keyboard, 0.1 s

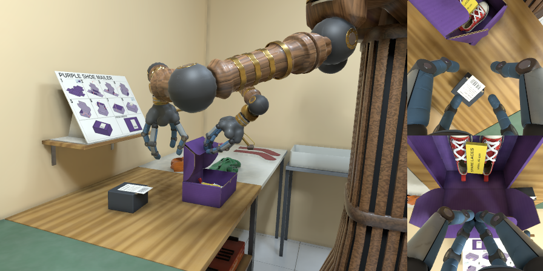R 35 261 1279, -66 71 26, -72 -50 -48, 11, tips 0 -16 178, 11 3 180, -2 14 179, -13 -1 179. L -138 235 1123, 7 98 19, 93 1 -37, 94, tips 0 57 179, 57 0 179, 0 -57 178, -57 0 179. Base. Camera 471, 1 16 99, 100 -3 0

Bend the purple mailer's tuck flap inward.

R> d4 r7 s2 l1 x1 thumb 0 -2 0 ring -2 1 0
